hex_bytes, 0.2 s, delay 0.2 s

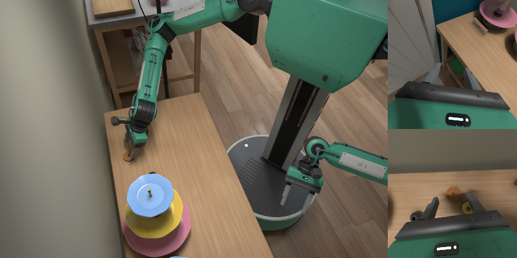R -255 988 663, -39 91 -16, -43 -2 90, 71. L 339 931 394, -30 70 -65, -91 1 42, 59. Base. Camera 1051, 0 79 61, 100 -1 0

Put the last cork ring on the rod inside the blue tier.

7F480986F80080080059A80080080080080080075D800800800
